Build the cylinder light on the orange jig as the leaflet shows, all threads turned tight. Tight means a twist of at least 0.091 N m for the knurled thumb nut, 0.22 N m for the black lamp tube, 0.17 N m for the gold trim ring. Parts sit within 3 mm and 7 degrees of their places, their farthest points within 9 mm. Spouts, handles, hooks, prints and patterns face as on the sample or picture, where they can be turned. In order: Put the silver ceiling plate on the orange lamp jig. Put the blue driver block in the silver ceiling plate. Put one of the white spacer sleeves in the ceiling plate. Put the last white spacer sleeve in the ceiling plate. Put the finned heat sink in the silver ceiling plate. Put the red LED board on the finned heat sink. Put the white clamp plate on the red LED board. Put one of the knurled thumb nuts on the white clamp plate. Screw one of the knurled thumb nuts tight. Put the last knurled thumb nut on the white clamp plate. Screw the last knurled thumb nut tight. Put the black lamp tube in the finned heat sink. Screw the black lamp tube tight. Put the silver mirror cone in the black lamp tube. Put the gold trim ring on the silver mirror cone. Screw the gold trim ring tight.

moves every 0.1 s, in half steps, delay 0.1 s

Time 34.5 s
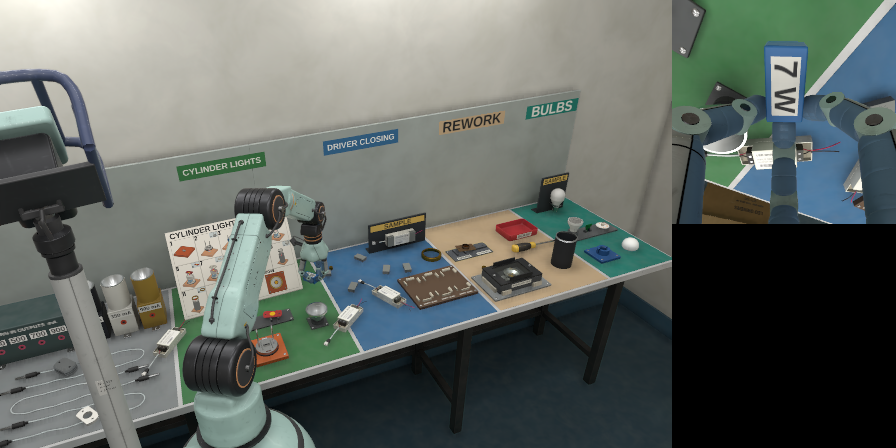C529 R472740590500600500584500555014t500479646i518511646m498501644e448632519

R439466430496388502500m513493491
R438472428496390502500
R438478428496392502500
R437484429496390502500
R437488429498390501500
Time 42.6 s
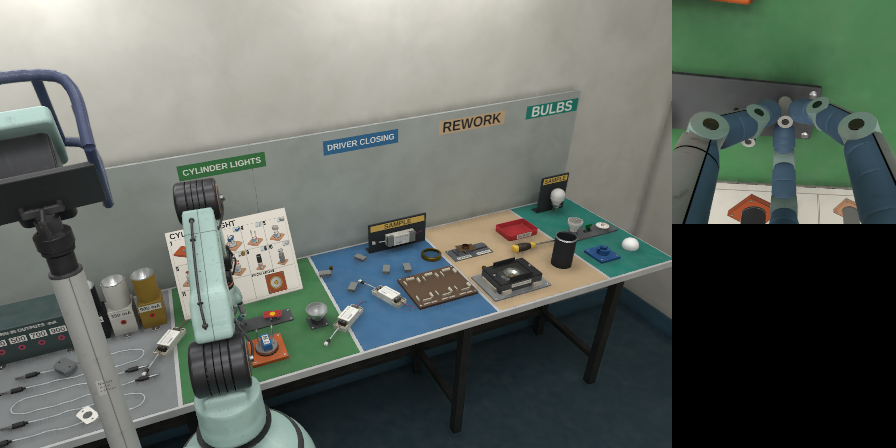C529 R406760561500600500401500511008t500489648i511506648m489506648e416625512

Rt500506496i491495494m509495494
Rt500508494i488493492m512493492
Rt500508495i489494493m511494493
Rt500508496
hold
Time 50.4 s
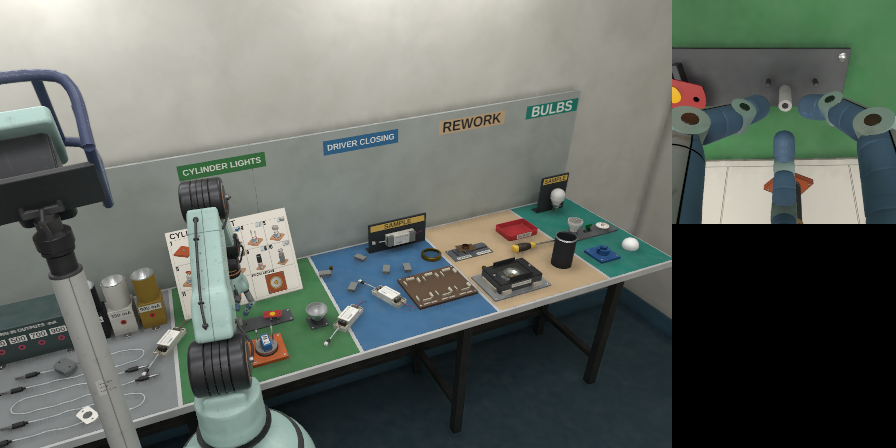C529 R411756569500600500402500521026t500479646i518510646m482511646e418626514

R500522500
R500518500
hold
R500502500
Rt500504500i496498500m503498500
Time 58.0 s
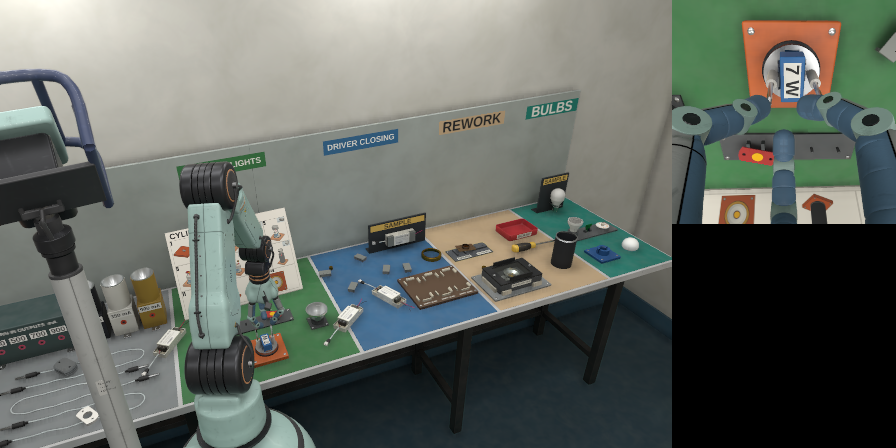C529 R434736539499600498402499519034t500474646i521512647m479512646e429604487

R393482494500488500500
R389488494500486500500m491505500
R388492492499486503500
R391494493499484503500
R387498495501484502500
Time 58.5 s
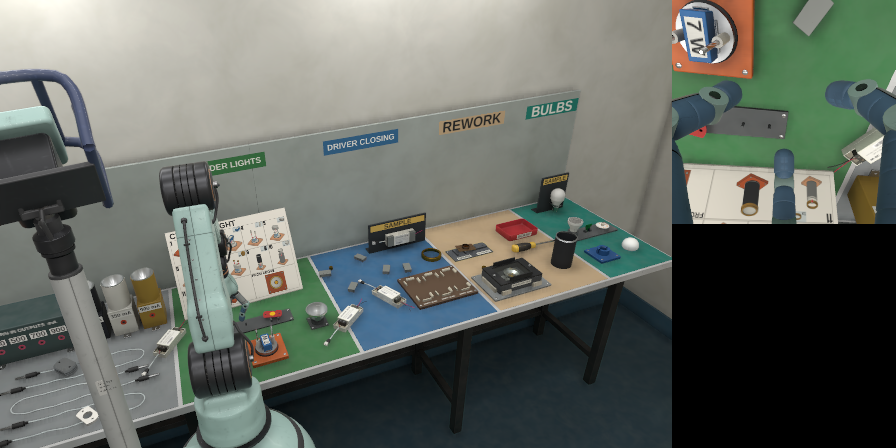C529 R404733537500600498400500506070t500457646i537522647m463521646e420604484

R389500494501484502500
R388500492499484503500
R388504492499484503500
R389506494501484502500
R389506494501484502500
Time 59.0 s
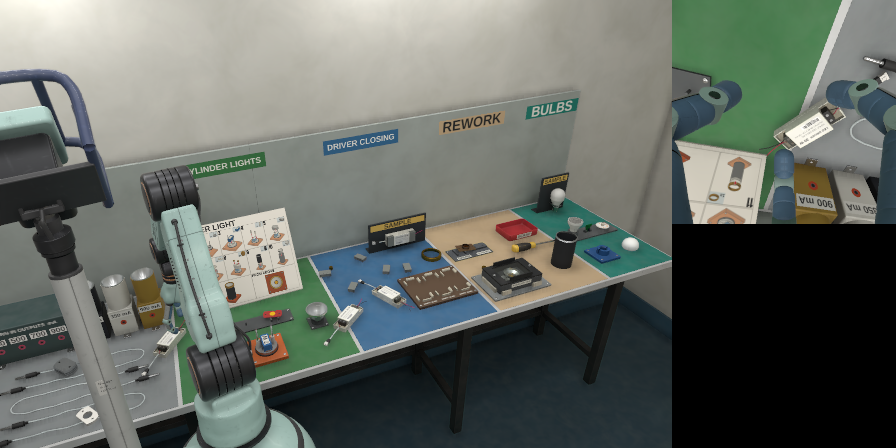C529 R374733535500600498400500491070t500457646i537522647m463521646e408607486

R388508492501484502500
R389510494501484502500
R391512493501484502500
R389512494501484502500
R389514494501484502500
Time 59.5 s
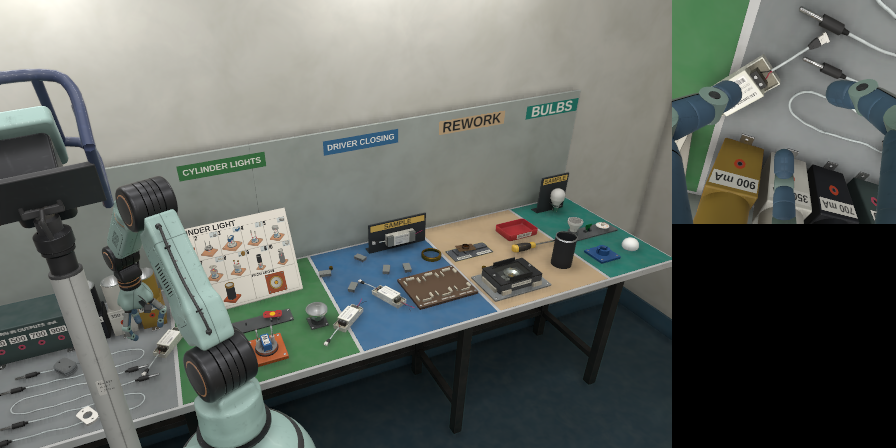C529 R344736533500600499403500476070t500457646i537522647m463521646e392615490

R391518493499484503500
R391520493499484503500
R393520492501484502500
R391524493501484502500
R393528494501484502500
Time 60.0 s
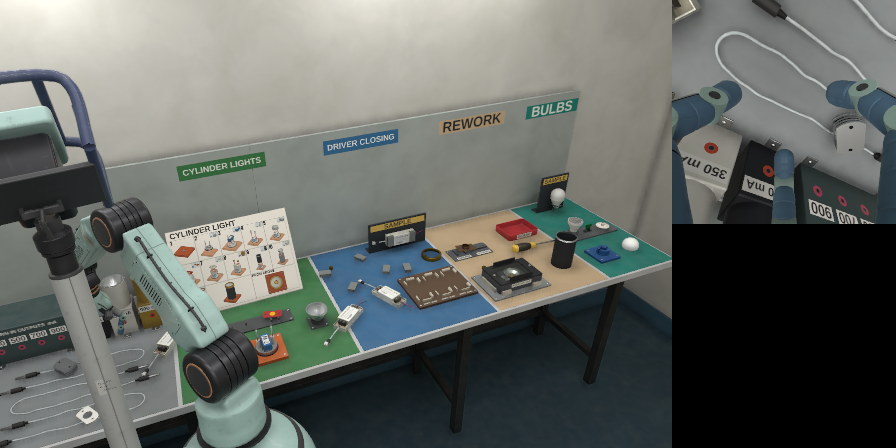C529 R313741531500600499408500462070t500457646i537522647m463521646e374630492

R396532495501484502500
R398536494501484502500
R404540493501486502500
R421540496503488501500
R443538498503490501500
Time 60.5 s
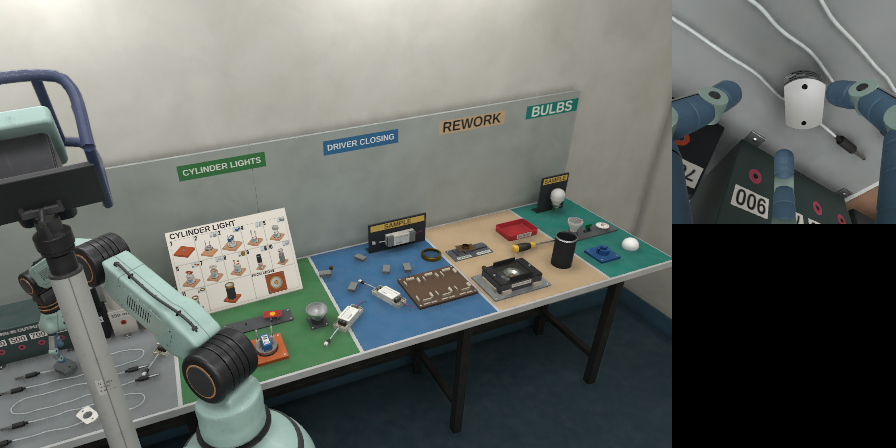C529 R287751529501600500414500449070t500457646i537522647m463521646e358654492

R463532499501492502500
R482518500
R496506500
hold
hold
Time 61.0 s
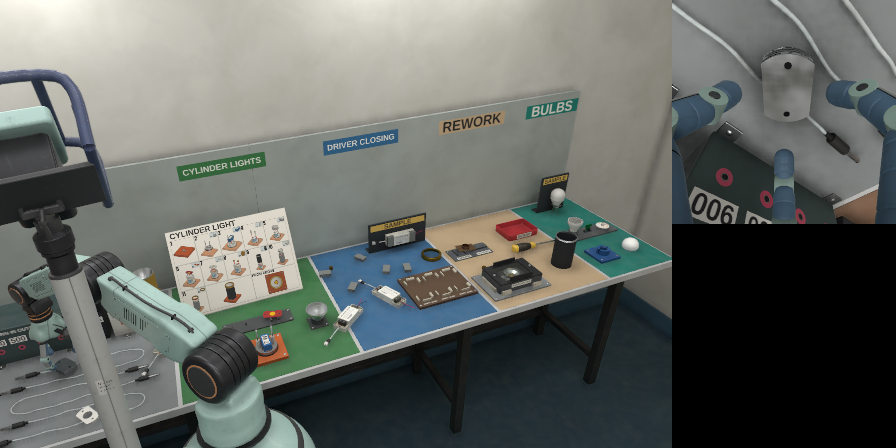C529 R282756529500600500416500446070t500457646i537522647m463521646e354661491

R503510496500502500500
R504520494500504500500
R502528495
R502530499
R500528500
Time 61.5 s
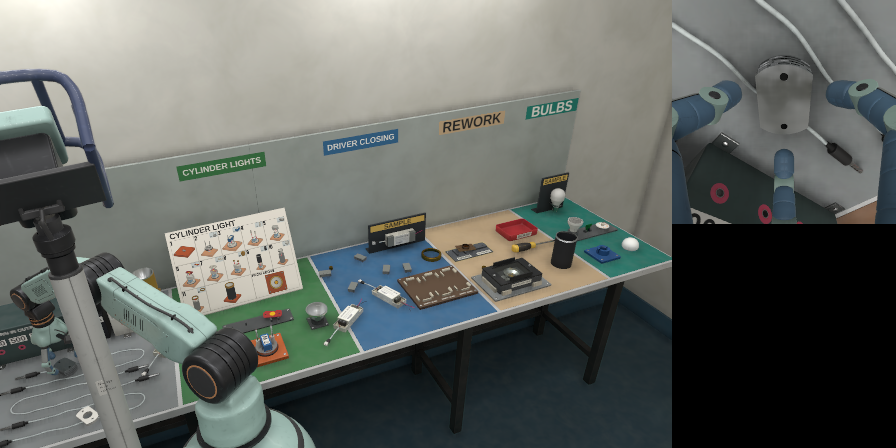C529 R283761528500600500415500448070t500457646i537522647m463521646e354663491

R500522500
R500512500
hold
hold
Rt500511500i490494500m510494500
hold
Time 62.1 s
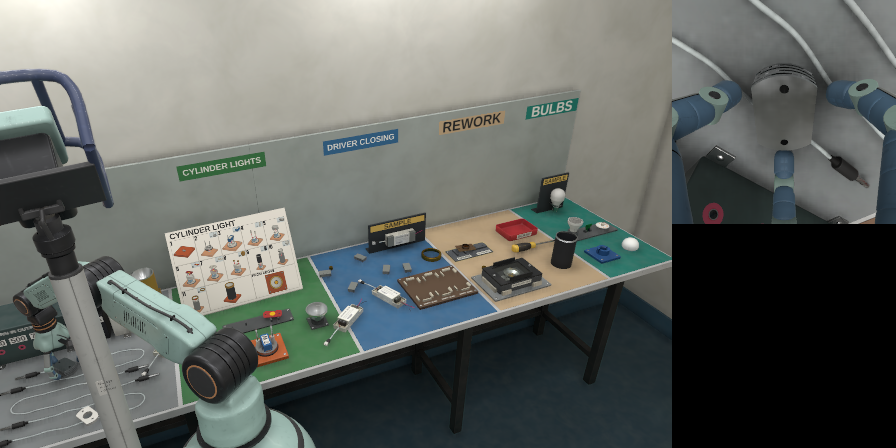C529 R283764528500600500415500448067t500459646i536521647m464521646e353665492

Rt500512500i490494500m510494500
Rt500505500i496498500m504498500
Rt500503499i495497498m505497498
Rt500508497i489493496m511494496
Rt500512495i483490493m517490493
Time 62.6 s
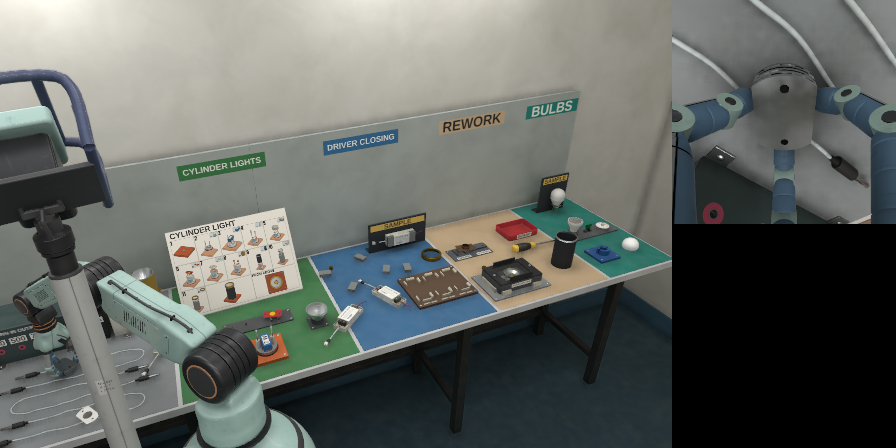C529 R283764528500600500415500448046t500469646i527516646m473516646e353665492

R500500500t500512496i485491494m515491494
Rm513493495
Ri487490494m511494496
Ri487489494
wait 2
R500488500
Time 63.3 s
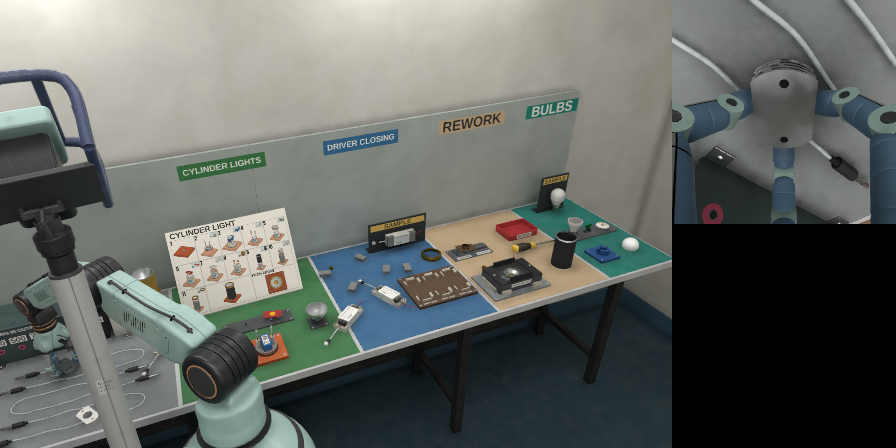C529 R283764528500600500415500448043t500470646i525516646m476514645e353665492

R504476500
R519464502500504500500
R535458502500506500500i488488494
R551454503500512500500
R567454504500520500500
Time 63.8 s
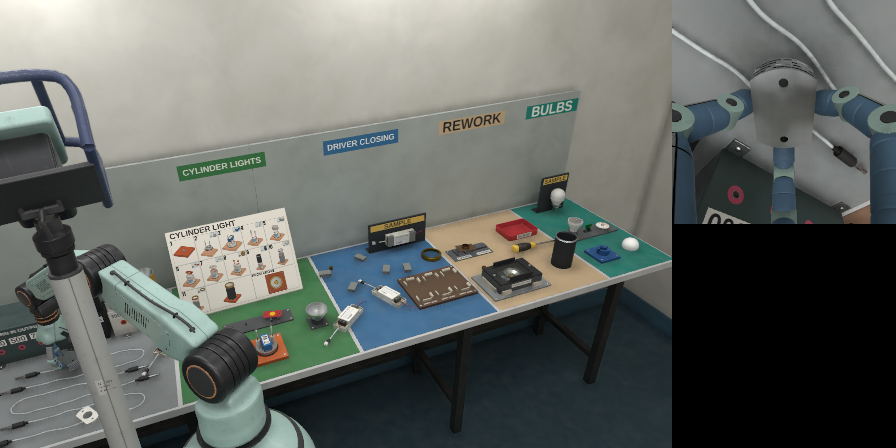C529 R290755528500600500412500452043t500469646i526515646m477513645e359652492

R586452505500530500500
R596454507498540501500
R600458507497544499500
R605464507499548498500
R605468507499548498500
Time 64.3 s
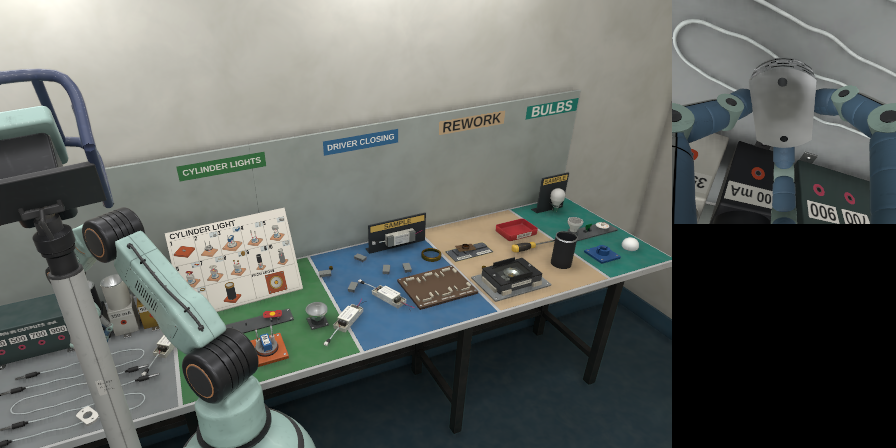C529 R316744530499600500401499488043t500469646i526515646m477513645e376629492

R605470507499548498500t500512496i488488494m509494497
R607472508499548498500
R607476508497546499500
R605478507497546499500
R607480508499548498500
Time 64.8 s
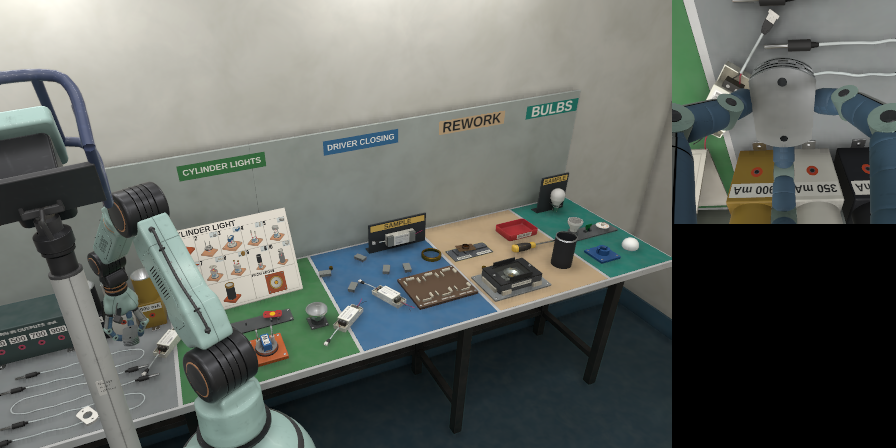C529 R345737532499600499405499532043t500469646i526514646m477513645e394615489

R609482507499548498500
R607486508499546498500
R610488509499548498500
R606490509499546498500
R607490508499546498500
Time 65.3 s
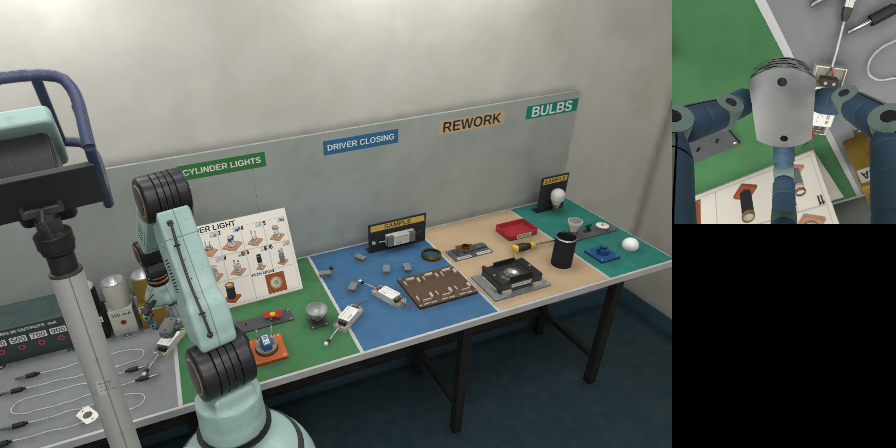C529 R375733534499600499429500570043t500469646i526514646m477513645e409606485

R609492507499548498500t500513496i488487494m508494497
R609496507499548498500
R609498507499546498500
R607500508499546498500
R610502509499548498500
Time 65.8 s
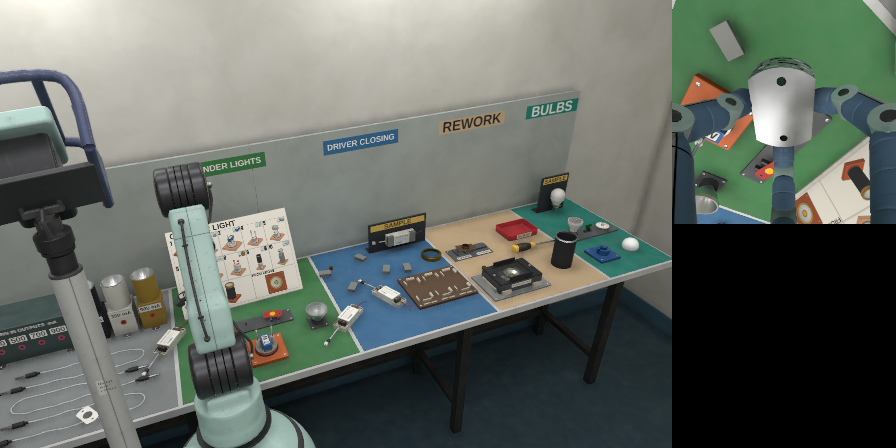C529 R405732536498600499467500594043t500469646i527514646m477513645e421603482

R608504510499546498500m507495497
R606508509499546498500
R598512508499544498500
R584516506499538498500
R565522505499530498500
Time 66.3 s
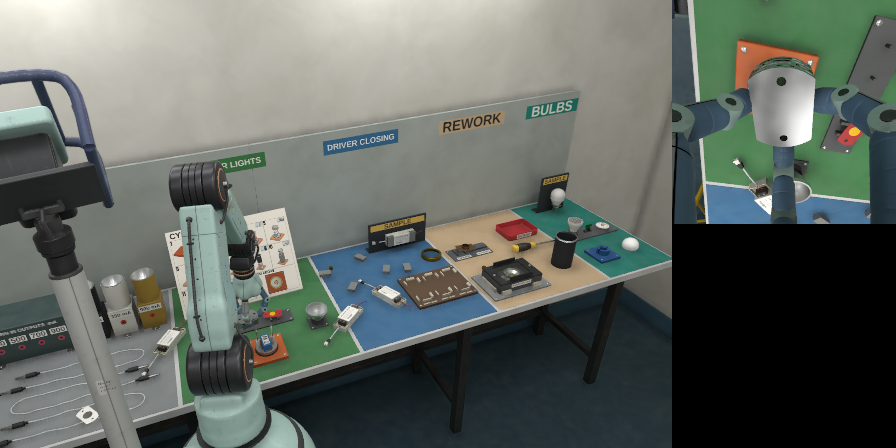C529 R433734538498600499508501600043t500469646i527514646m477513645e429603485

R543522505499522498500
R521514502501512497500t501514495m506495497
hold
hold
hold
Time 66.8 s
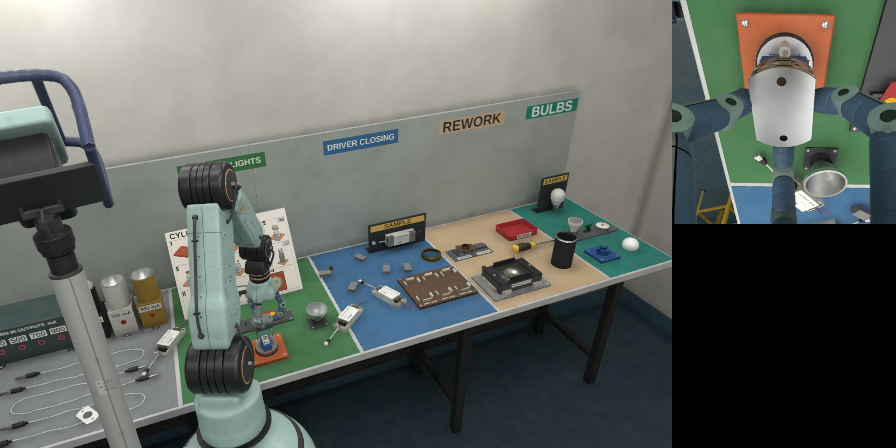C529 R438738539499600499519501598043t500469646i527514646m477513645e431605488

R501502502496502502500t501513495i487487494m505495498
R502506504495506503500
R502508504
R500510500
R500510500
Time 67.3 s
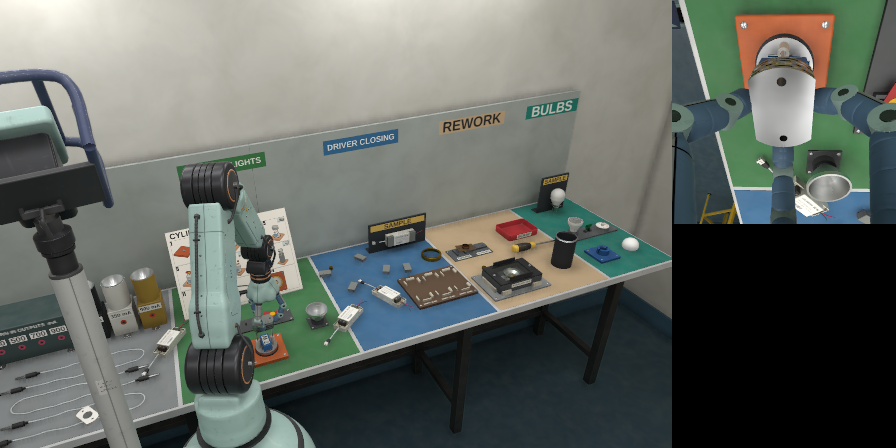C529 R439740539498600497521504598043t500469646i527514646m477513645e431606490

R500508500501500502500
hold
hold
R500500500
hold
R500502500
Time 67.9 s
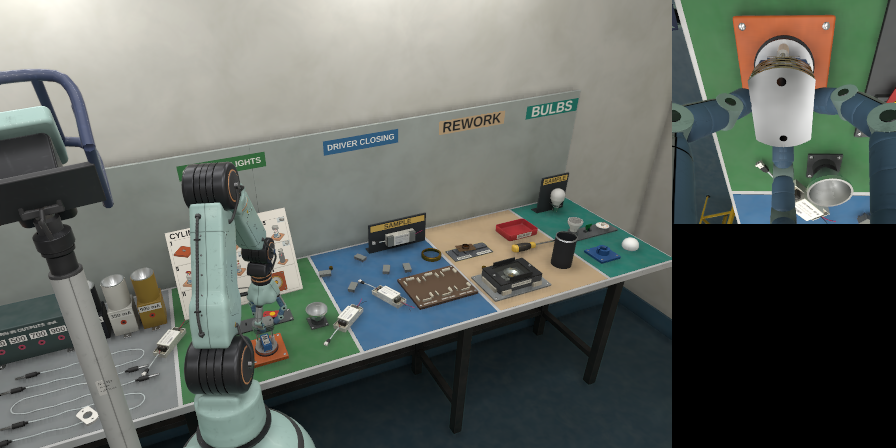C529 R439741539497600497521504598043t500469646i527514646m477513645e432607491

R500514500
R500526500t501514495m504496498
R498532501
R498534501
R499526498t501513496
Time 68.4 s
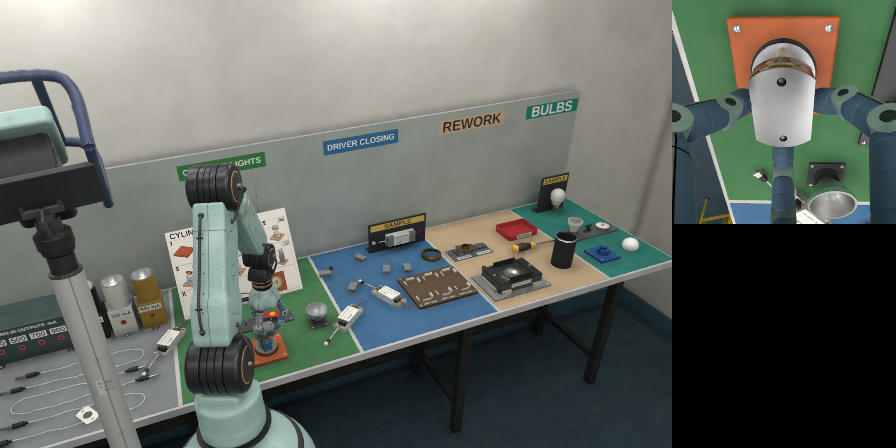C529 R439748539497600497521504598043t500469646i526514646m476513645e432610497

R499516498
R500508500
Rt501510497i490491496m503497499
R500500500t500504499i497496499m501499500
Rt500499500i501501500m499501500
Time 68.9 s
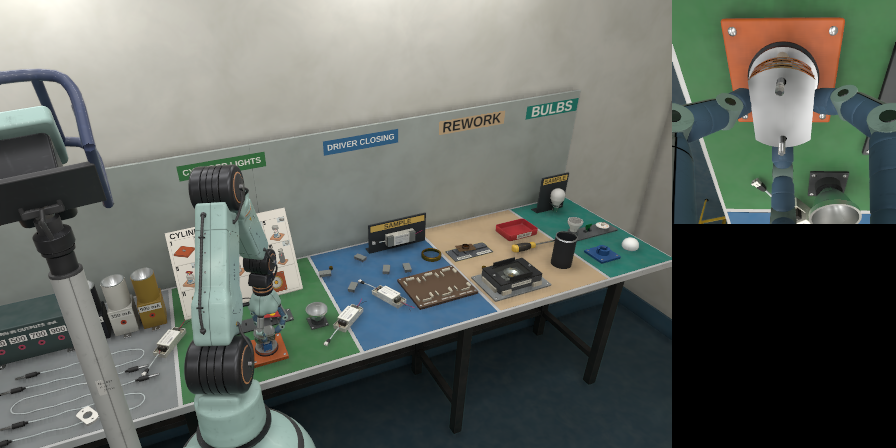C529 R439750539497600497521503598044t500468646i526514646m476513646e432611499

Rt500497500i503501500m497502500
Rt500495500i504502500m495503500
Rt500491500i509505500m490506501
Rt500493500i507505500m491506501
Rt500496500
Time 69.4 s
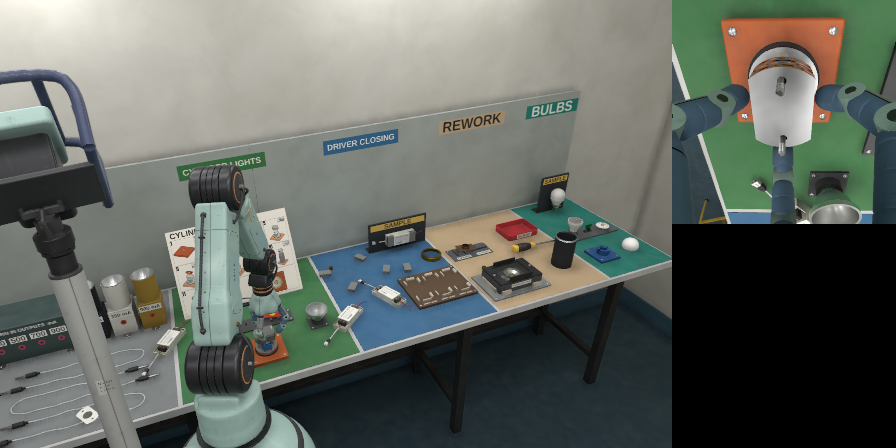C529 R438750539497600497521504598064t500459646i535520646m466519646e432611499

hold
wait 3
Rt500498501i502501501m498502501
Rt500488503i510506503m489507503
Rt500474503i523513503m477514503
Rt500468501i530517500m470517500
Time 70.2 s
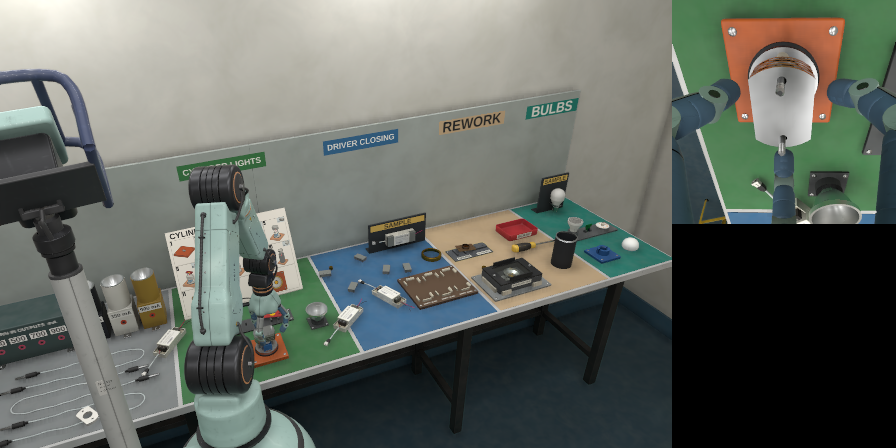C529 R439750539497600497521504598089t500447649i545526649m455526650e432611499

Rt500471497i526515497m474515497
Rt500483497
hold
hold
hold
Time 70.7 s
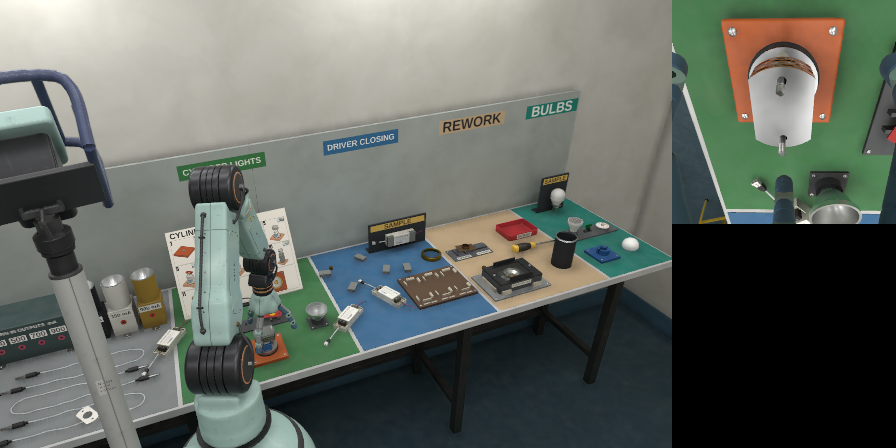C529 R439750539497600497521504598142t500418647i571541646m429541647e432611499

hold
R500478500
R501454502
R500434513500498500500
R499430532499496498500t500506500i494497500m505497500
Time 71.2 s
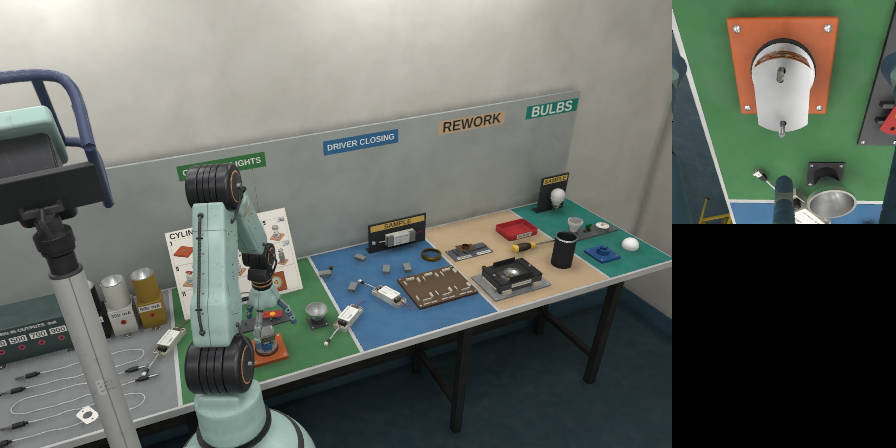C529 R438741540497600497521503598142t500418647i571541646m429541647e432607492

R497456564499492498500t500512500i489494500m510494500
R497492591499486498500i489494500m510494500
R498516605500484500500t500509500i490494500m509495500
R497528603500484500500t500506500i490494500m509495500
R497540594502484499500t500506500i490494500m509495500
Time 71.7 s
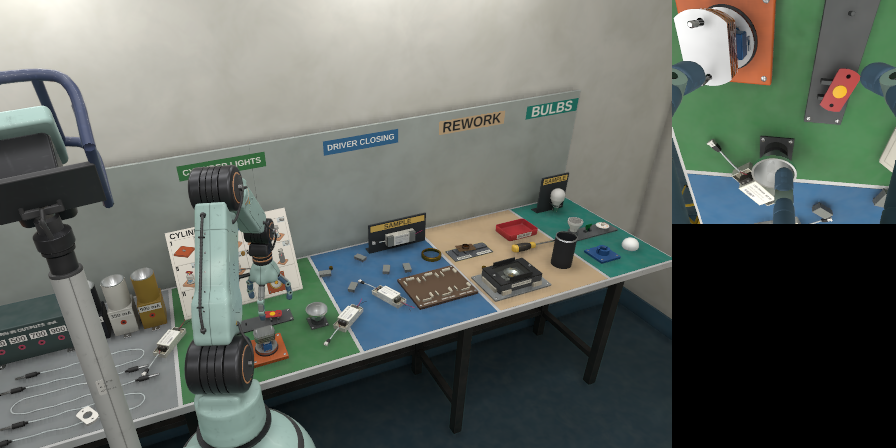C529 R438739563498600496509505599117t500432647i556532647m443533647e432615504

R496552588502484499500t500506500i490494500m509495500
R496560567502486499500t500507500i490494500m509495500
R499564546502488499500t500507500i490494500m509495500
R499554525502492499500t500508499i490494498m509494499
R500540509502494499500t500508499i490494494m510494498
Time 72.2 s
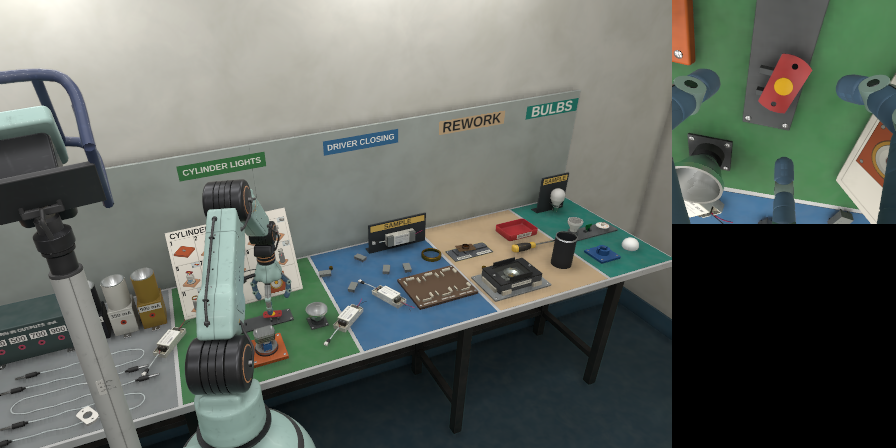C529 R437755579500600496497504600084t500444647i539523646m457525647e432631519

R500522500t500509500i490494490m510494494
Rt500509500i495497494m510494490
Rt500511496i496498494m505497494
R500500500t500512492m504498494
Rt500511490
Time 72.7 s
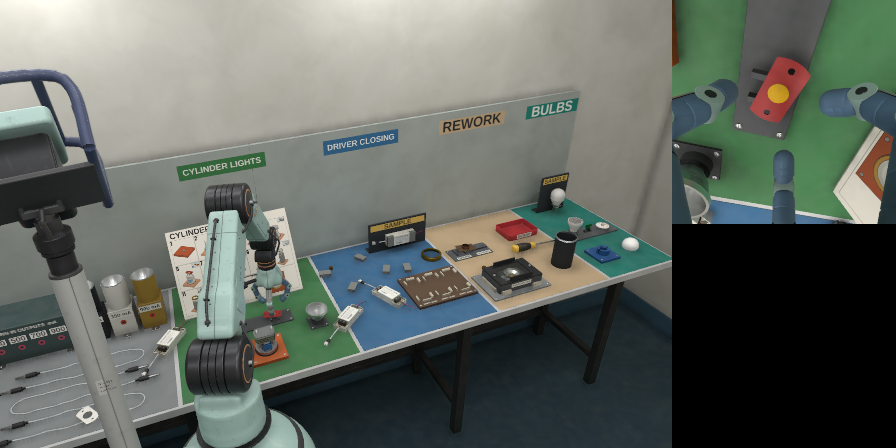C529 R437757579500600496496504600059t500459643i530517636m468518638e432632520

Rt500505499i496498498m505497497
Rt500499501i499500500m501500499
Rt500501497i501500500
Rt500502498i498499499m502499499
Rt500501498i501501500m499500500
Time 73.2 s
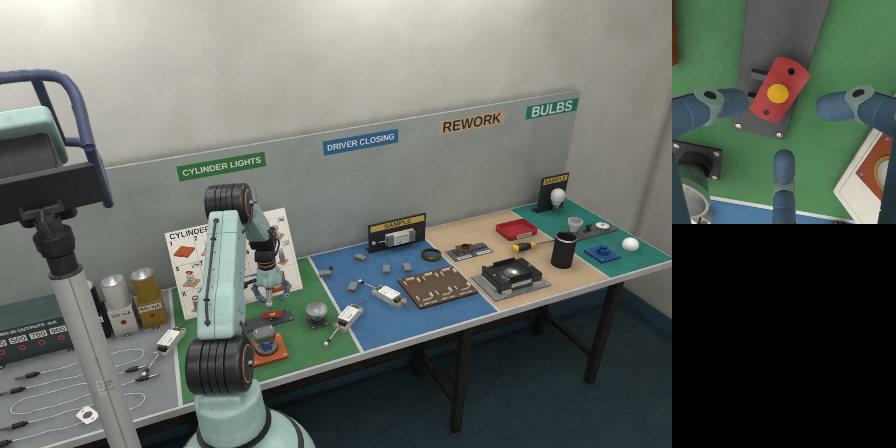C529 R437757579500600496496504600051t500465637i529516635m472517635e432632520

Rt500501498
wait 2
R497512499
R493524499
R495530498
R498532501
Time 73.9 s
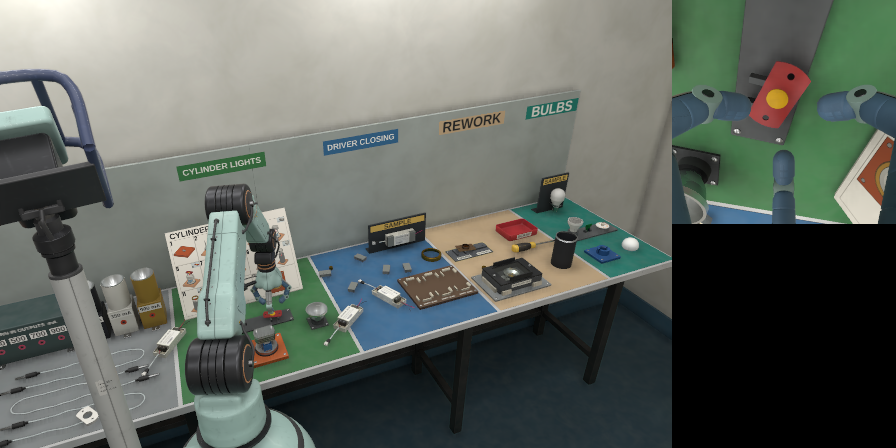C529 R436760579500600496496504600053t500466635i530517635m470517635e431634522

R500530500
R500522500t500502498i498498497m502499497
R500514500t500502499i498498499m502499499
R499508498t500504499i494496498m505497498
Rt500501500i499500500m501500500
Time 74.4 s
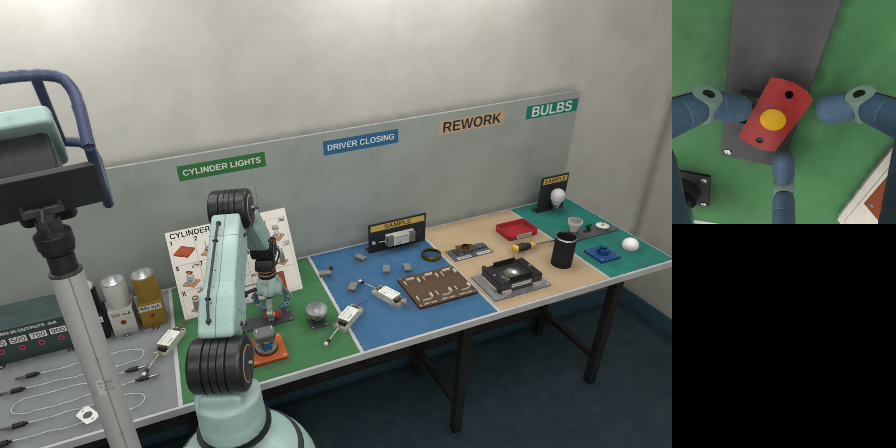C529 R436766579500600496496504600049t500467633i528516633m472516634e431638524

R500504500t500501500i497498498m503498498
Rt500505497i494496496m507496496
Rt500507497i491495495m510495495
Rt500507497i492496496
Rt500508498i492495497m508495497
